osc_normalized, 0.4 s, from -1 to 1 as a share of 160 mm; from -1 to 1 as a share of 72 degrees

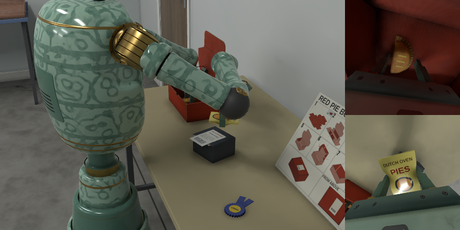R 412 -182 927, 1 0 -100, -70 -71 -1, 69. L 571 276 797, -1 1 -100, -27 -96 0, 67. Base. Camera -508 -1329 1638, 47 77 -43, 85 -53 -2

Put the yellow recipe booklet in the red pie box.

[0.000, 0.000, 0.000, 0.000, 0.000, 0.000, -0.23, -0.003, 0.004, 0.519, 0.000, 0.000, 0.000, -0.22, 0.000, 0.000, 0.000]
